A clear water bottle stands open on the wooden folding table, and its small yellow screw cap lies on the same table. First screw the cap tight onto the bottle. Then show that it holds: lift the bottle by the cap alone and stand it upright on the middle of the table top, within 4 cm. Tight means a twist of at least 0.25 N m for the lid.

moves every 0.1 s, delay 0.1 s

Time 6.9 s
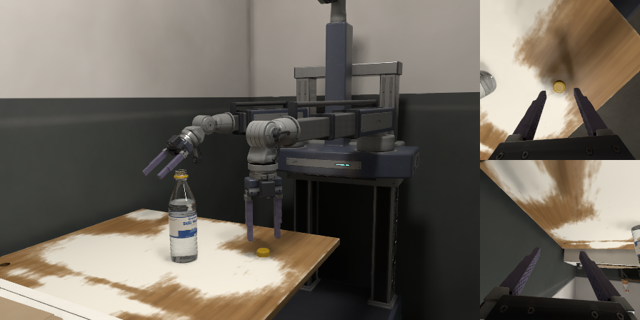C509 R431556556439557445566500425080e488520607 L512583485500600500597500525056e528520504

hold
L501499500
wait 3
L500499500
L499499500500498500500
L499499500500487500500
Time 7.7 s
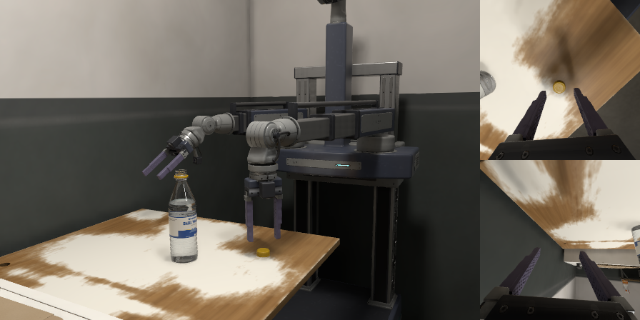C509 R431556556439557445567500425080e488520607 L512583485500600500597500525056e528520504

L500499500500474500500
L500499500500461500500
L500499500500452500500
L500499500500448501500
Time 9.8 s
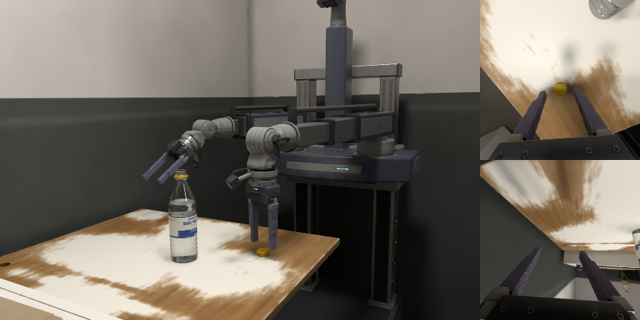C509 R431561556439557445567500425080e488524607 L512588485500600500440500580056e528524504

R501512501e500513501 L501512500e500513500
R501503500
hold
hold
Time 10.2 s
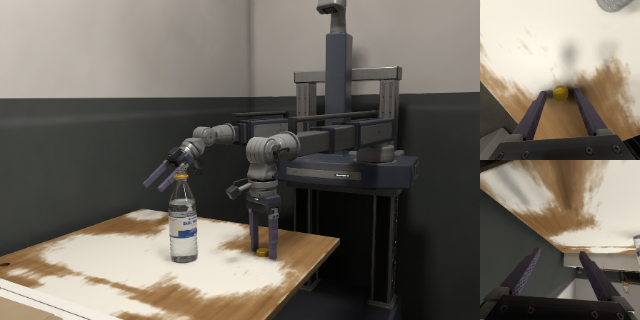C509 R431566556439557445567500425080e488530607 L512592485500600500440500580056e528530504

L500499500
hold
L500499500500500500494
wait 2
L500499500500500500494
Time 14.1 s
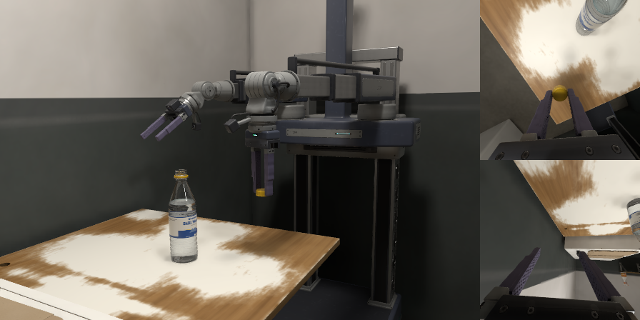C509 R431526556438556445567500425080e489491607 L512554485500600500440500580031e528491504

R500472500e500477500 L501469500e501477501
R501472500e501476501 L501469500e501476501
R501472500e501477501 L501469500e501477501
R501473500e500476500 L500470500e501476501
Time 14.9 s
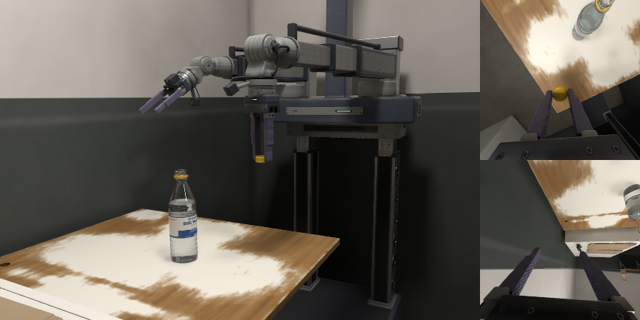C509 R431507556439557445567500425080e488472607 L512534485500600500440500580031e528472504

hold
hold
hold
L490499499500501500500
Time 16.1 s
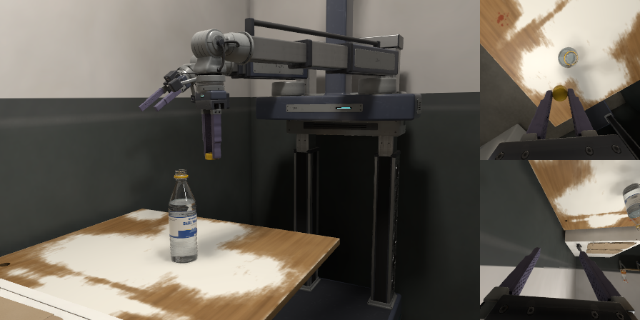C509 R431506556439557445567500425080e488470607 L480533481500600500449500586031e501470499

L466499497500503501500
L474499498
L482499499499502500500
L491499499
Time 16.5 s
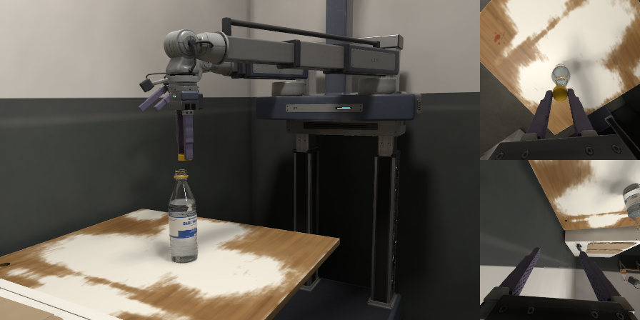C509 R431506556439557445567500425080e488470607 L467533480500600500453500588031e487470497

hold
hold
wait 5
R501501500 L501501500
R501507500e500509500 L501507500e501509499
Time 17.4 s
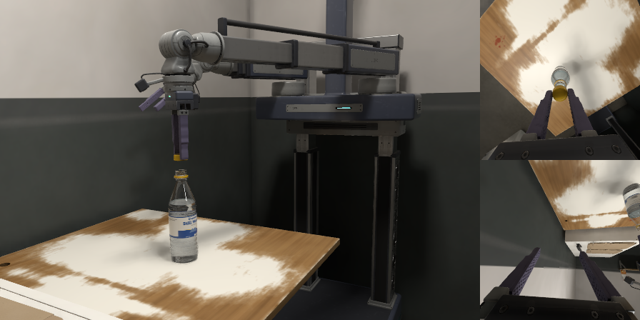C509 R431506556439557445567500425080e488470607 L465533480500600499454501589031e484470497

R501514500e500516500 L501514500e500516499
R501517500e500518500 L501517500e500518499
R501513500e500514500 L501513500e500514499
hold
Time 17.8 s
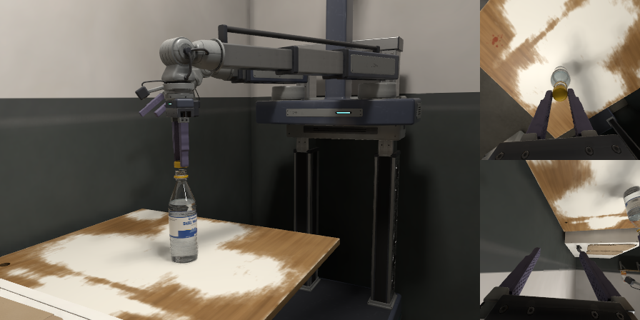C509 R431511556439557446567500425080e488475607 L466538480500600499454501589031e485475497

hold
L500499500
hold
hold
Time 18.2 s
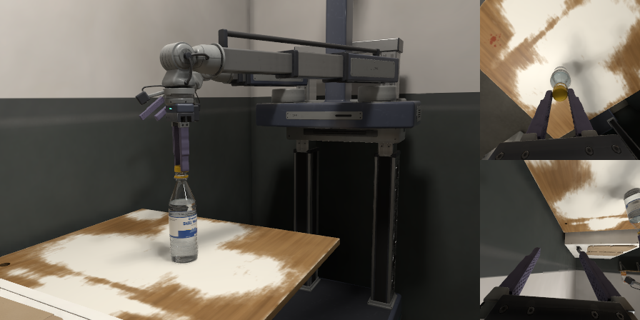C509 R431513556439557446567500425080e488477607 L466539480500600499454501589031e485477497

hold
R500501500 L501501500
R500504500e500505500 L501504500e500505499
R501505500e500507501 L501505500e500507499
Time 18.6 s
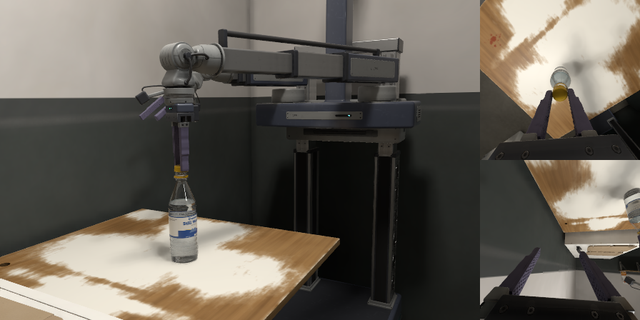C509 R431513556439557446567500425080e488477607 L466540480500600499454501589031e485477497

hold
hold
L500501499501500500500
hold
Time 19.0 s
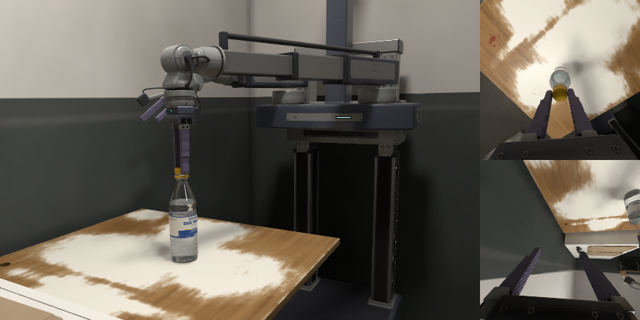C509 R431514556439557445567500425080e488478607 L466541480500600499454501589031e485478497

hold
L501501499500513500500
L501501499500528500500
L500501499500543500500
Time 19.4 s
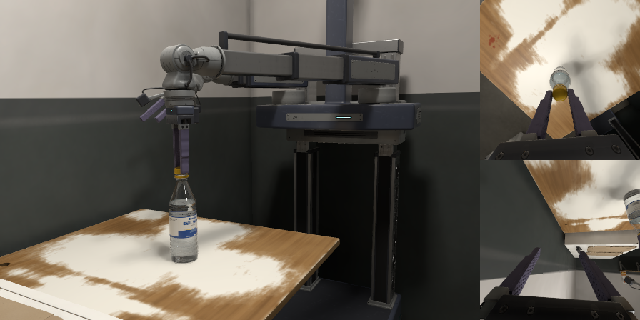C509 R431514556439557445567500425080e488478607 L466541480499600499459501591031e484478497

L500501499500552499500
L501501499500556499500
L501501500500557499500
L501501500500558499500
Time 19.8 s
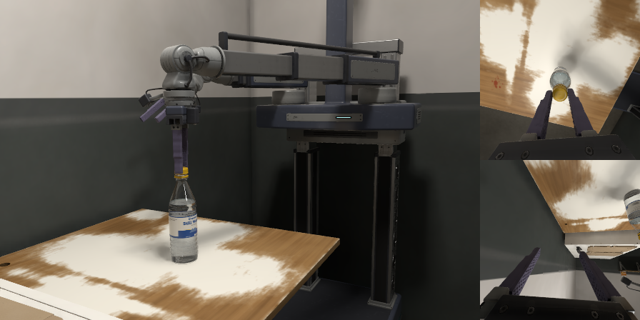C509 R431514556439557445567500425080e488478607 L465541480499600499524501597031e484478497

L501501499500558499500
L501501499500558499500
L501500500500558499500
L501500500500557499500
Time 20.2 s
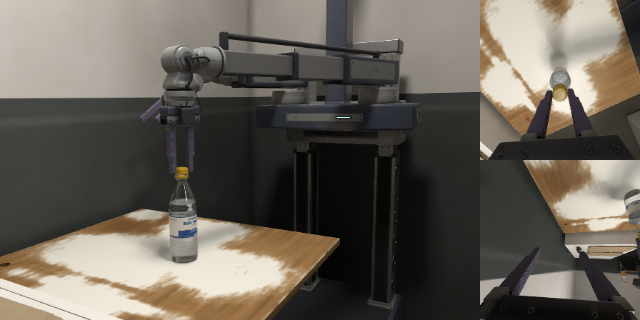C509 R431514556439557445567500425080e488478607 L465541480499600499587501549031e485478497

L501500500500558499500
L501500499500557499500
L501500499499557499500
L501500500499558499500
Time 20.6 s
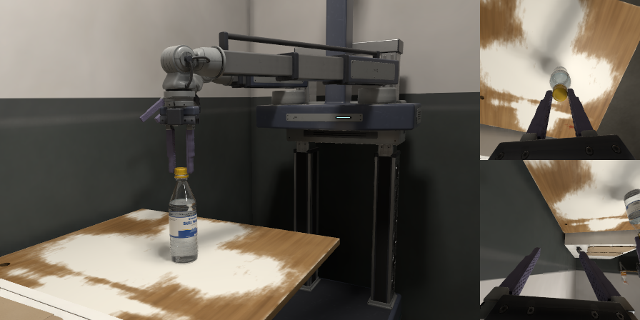C509 R431514556439557445567500425080e488478607 L465541480499600500598501481031e485478497

R500499500 L502500500499559499500
L502500499499558499500
L502500499499557499500
L501499499499549499500
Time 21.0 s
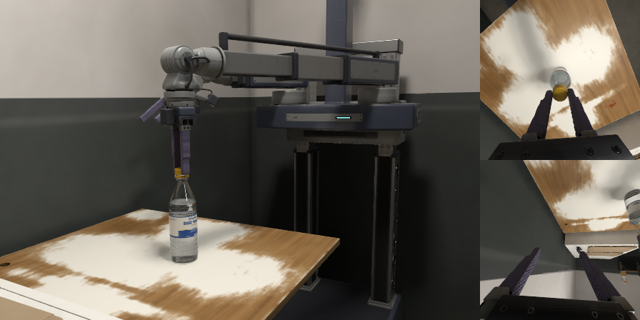C509 R431514556439557445567500425080e488478607 L465541480499600500546501411031e485478497

L501499499499538499500
L501499499499522500500
L501499499499509500500
hold
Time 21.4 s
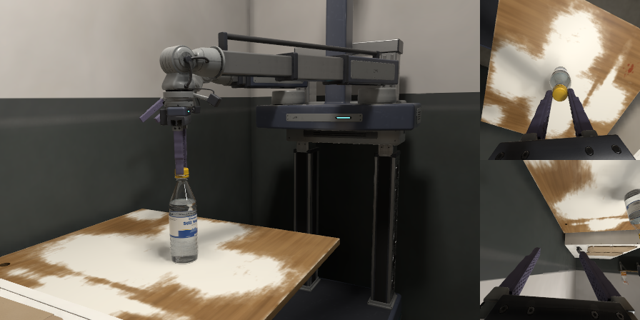C509 R431514556439557445567500425080e488478607 L465541480500600501496501400031e485478496

hold
L501500499
R501500500 L501501499
R501501500
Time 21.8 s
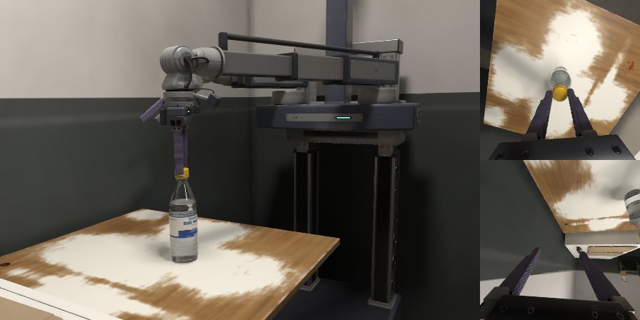C509 R431514556439557445567500425080e488478607 L465541480500600501492501400031e485478496

hold
hold
L501502499499511500500
L501501499499522500500
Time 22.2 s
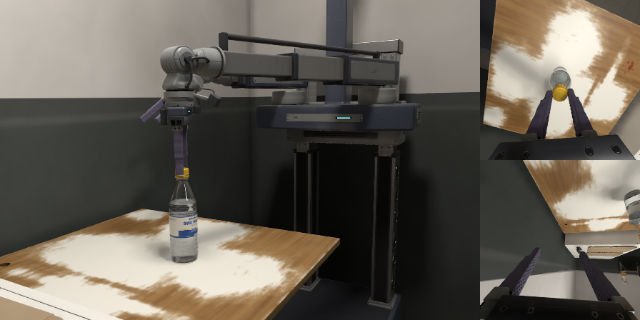C509 R431515556439557445566500425080e488479607 L466541480499600500492500400031e485479496

L501501499500533500500
L500501498500539499500
L500501499499543499500
L501501499499543500500
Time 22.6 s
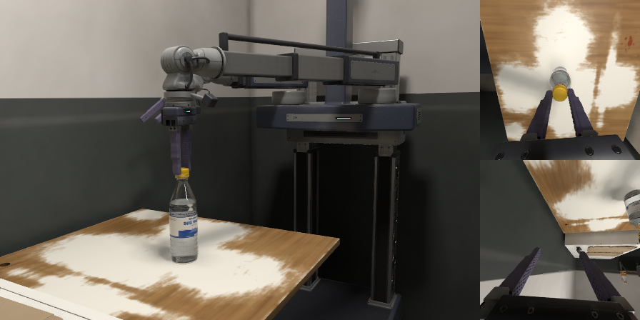C509 R431515556439557445567500425080e488479607 L466541480499600500460500408031e484479496

L501501499500538500500
L501501498500530500500
L500501498499517500500
L499501498499507501500
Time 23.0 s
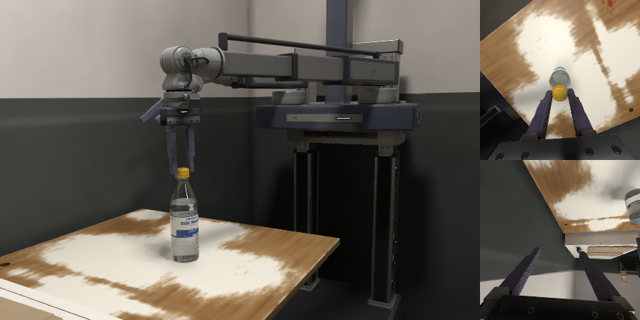C509 R431515556439557445567500425080e488479607 L466541480500600500416500446031e484479496

hold
hold
L499501498500500501527
hold
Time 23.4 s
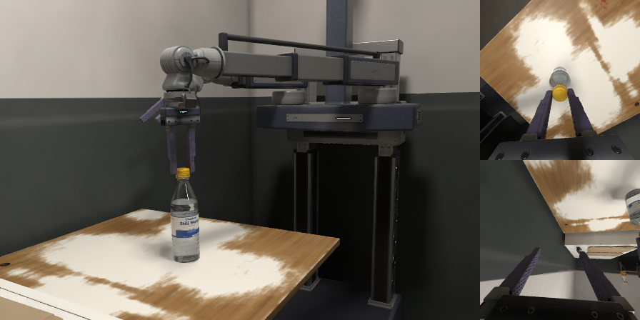C509 R431515556439557445567500425080e488479607 L466541480501600500413500451031e484479497

hold
hold
hold
L501499501499500501500
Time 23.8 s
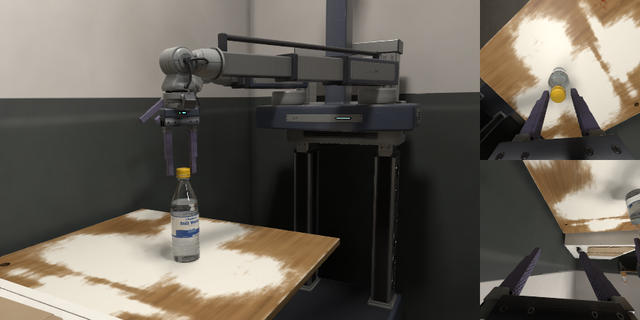C509 R431515556439557446566500425080e488479607 L466542480500600500413500451048e484479496

L500499500498498503500
R501499500 L500499499496496505500
L500498499495493508500
L500496499494491511500
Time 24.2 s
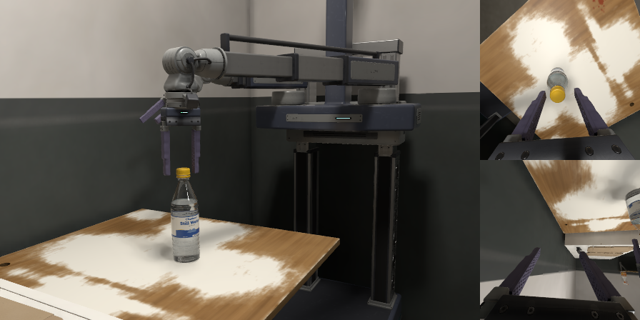C509 R431515556439557446567500425080e488479607 L465542480496600497414496449058e486479498

L500494498493489514500
L500492498493489515500
L499490498495489516500
L499488498496490517500
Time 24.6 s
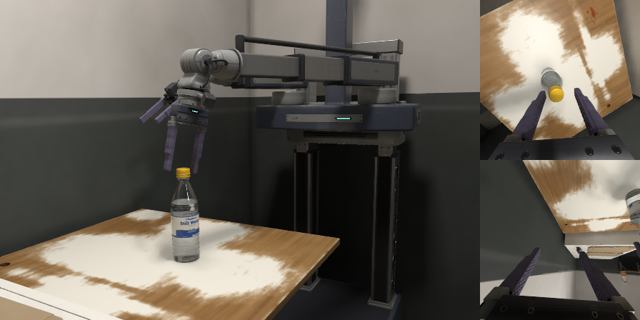C509 R431515556439557445567500425080e488479607 L465540479480597487425476439058e496479504

L499486498498490518500
R501499499500499500500 L499485500499491518500
R503499494500496500500 L499483500500491518500
R505499488500493500500 L499481499501491518500
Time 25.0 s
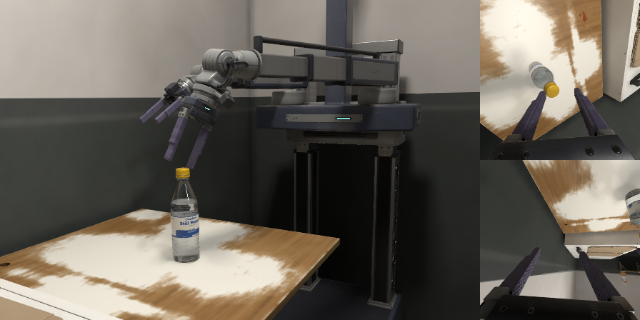C509 R431515556439557445567500426080e488479607 L464535478460589479442458430058e508479509

R509499481500488500500 L499480499503492518500
R512499476500485500500 L499478500505493519500
R514500473500482500500 L499477500506494518500
R515500470501480500500 L500476500506494518500
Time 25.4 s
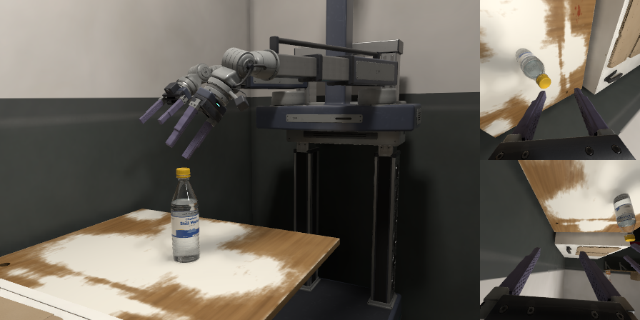C509 R434515549448557437577500436080e486479605 L464528478441577477463448423058e518479511

R515500469500480500500 L499476501507495518500
R515500469500480499500 L500475501508496518500
R516500469500480499500 L500474501509497518500
R516500468500480500500 L500473502510498518500
